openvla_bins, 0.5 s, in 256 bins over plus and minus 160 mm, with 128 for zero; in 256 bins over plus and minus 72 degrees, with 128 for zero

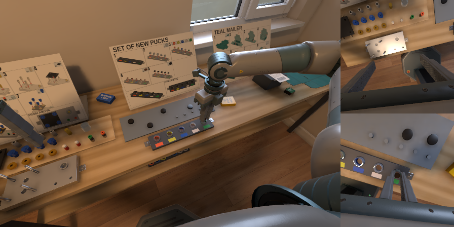R 156 18 660, 0 65 76, 83 -43 36, 17. L -381 79 330, 0 65 76, 96 -22 19, 128. Camera 1317, 0 -65 -76

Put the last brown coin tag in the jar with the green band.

128 129 129 128 128 128 24 128 128 128 128 128 128 255
